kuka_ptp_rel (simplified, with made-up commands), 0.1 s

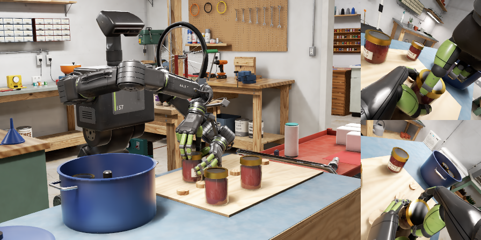R joints 103 -1 -109 85 91 -107 158, 453 -16 987, 0 -1 -100, 25 -97 1, 64, tips 13 7 125, 24 85 125, 6 87 125, -10 43 56, -22 42 51. L joints 31 32 -42 99 89 -44 26, 451 -13 937, -35 -83 -43, -92 39 1, 65, tips 15 -8 124, 24 -88 125, 7 -89 125, -10 -43 56, -22 -42 50. Torso joints 443. Base. Camera 1516 -1179 1383, -68 71 -17, 72 69 -3

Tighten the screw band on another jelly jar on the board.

R: PTP_REL {A1 0.81, A2 0.13, A3 -0.87, A4 1.00, A5 0.24, A6 1.21, A7 -0.05}
R: GRIP(49.5)
R: SET_thumb({thumb_x -1.0, thumb_y -6.8, thumb_z 1.0})
R: SET_index({index_x 0.5, index_y 3.8, index_z 0.7})
R: SET_middle({middle_x 0.0, middle_y 2.7, middle_z 1.0})
L: PTP_REL {A1 -0.04, A2 -0.03, A3 -0.01, A4 -0.05, A5 0.01, A6 0.02, A7 -0.08}
L: GRIP(50.1)
